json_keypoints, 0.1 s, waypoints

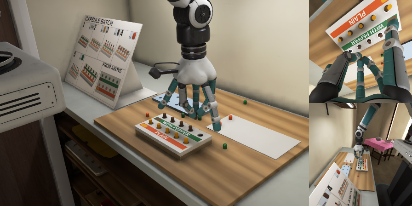R 507 -64 88, 0 1 -100, 100 9 0, 4, tips 0 -10 147, 95 -31 143, 7 9 146, -6 8 147, -89 -29 144. Base. Camera 1 -589 451, 53 74 -41, 79 -61 -8
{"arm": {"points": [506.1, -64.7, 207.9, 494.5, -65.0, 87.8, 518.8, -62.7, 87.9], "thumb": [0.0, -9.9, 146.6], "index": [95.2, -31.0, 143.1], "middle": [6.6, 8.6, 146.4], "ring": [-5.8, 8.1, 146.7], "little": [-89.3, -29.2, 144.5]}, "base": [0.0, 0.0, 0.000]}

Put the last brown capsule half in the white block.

{"arm": {"points": [494.7, -87.9, 207.0, 484.7, -88.2, 87.0, 504.7, -87.7, 87.0], "thumb": [0.0, -1.8, 142.0], "index": [99.2, -32.5, 139.8], "middle": [3.2, 3.1, 143.1], "ring": [-1.6, 1.5, 142.4], "little": [-89.6, -29.0, 144.3]}, "base": [0.4, 0.4, -0.001]}
